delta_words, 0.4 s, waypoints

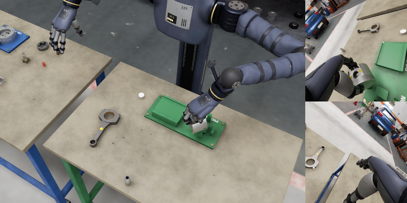R -313 800 937, 0 100 0, -54 0 -84, 96, tips 15 -12 123, 21 106 124, 4 106 125, -13 107 122, -28 104 102. L 169 945 683, 6 100 4, 93 -8 35, 45, tips 15 -17 124, 23 -77 125, 6 -77 125, -10 -43 56, -22 -42 51. Camera 1089, 0 78 63, 100 0 0

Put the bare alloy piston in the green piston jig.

R right 0 L right 24 down 2 away 16 cw 24 tipleft 2 close 15t503461487i498521495m499522493r500500500l500500500
